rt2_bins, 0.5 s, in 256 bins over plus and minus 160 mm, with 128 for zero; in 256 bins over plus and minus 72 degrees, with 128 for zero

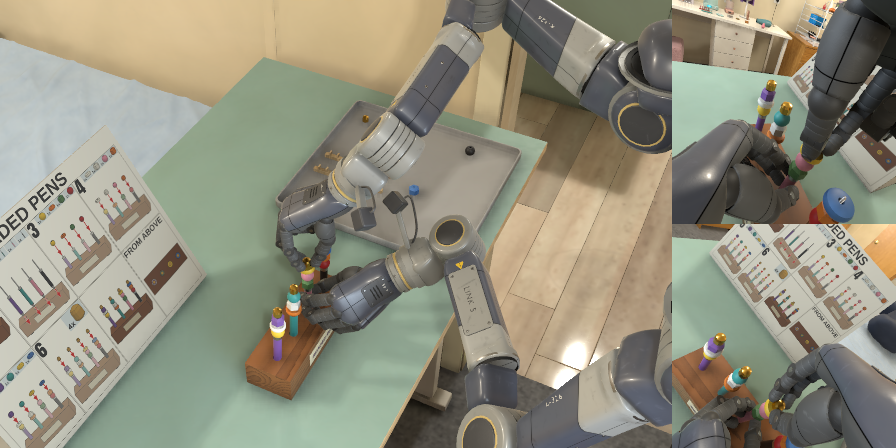R 542 -85 157, -1 0 -100, 100 3 -1, 5, tips 14 37 124, 24 56 126, 7 57 126, -10 41 61, -22 41 55. L 539 -80 86, 74 -35 -58, -43 -90 0, 6, tips 15 -37 124, 21 -58 126, 4 -58 126, -12 -53 122, -27 -54 109. Base. Camera 393 808 1111, 9 -71 -70, -99 -12 0

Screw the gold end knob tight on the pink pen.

0 129 129 128 128 128 22 245 126 123 130 129 131 129 128 130 128 128 128 128 128 128 128 128 128 128 128 128 128 255 128 128 128 128 128 128 128 128 128 128 128 128 128 128 128 128 128 128
